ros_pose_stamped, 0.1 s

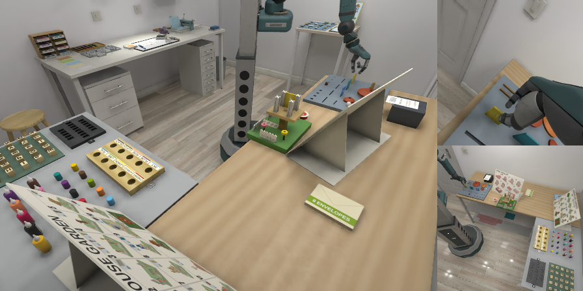R 512 -219 885, 1 3 -100, 86 -50 0, 7, tips 16 31 125, 16 62 126, 6 43 74. Base. Camera -17 -1560 1357, -14 77 -62, 99 16 -2
pose: {position: {x: 0.5125, y: -0.2191, z: 0.8849}, orientation: {x: -0.867, y: -0.498, z: -0.014, w: 0.009}}
gripper: {position: 0.0068}
thumb: {thumb_x: 0.0157, thumb_y: 0.0309, thumb_z: 0.1246}
index: {index_x: 0.0156, index_y: 0.0622, index_z: 0.1256}
middle: {middle_x: 0.0063, middle_y: 0.0432, middle_z: 0.0742}
base: {forward: 0.0000, left: 0.0000, turn_left: 0.000}

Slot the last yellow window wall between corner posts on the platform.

pose: {position: {x: 0.5144, y: -0.2173, z: 0.8826}, orientation: {x: -0.867, y: -0.499, z: -0.016, w: 0.008}}
gripper: {position: 0.0066}
thumb: {thumb_x: 0.0157, thumb_y: 0.0310, thumb_z: 0.1246}
index: {index_x: 0.0156, index_y: 0.0631, index_z: 0.1257}
middle: {middle_x: 0.0063, middle_y: 0.0432, middle_z: 0.0736}
base: {forward: -0.0002, left: 0.0000, turn_left: 0.000}
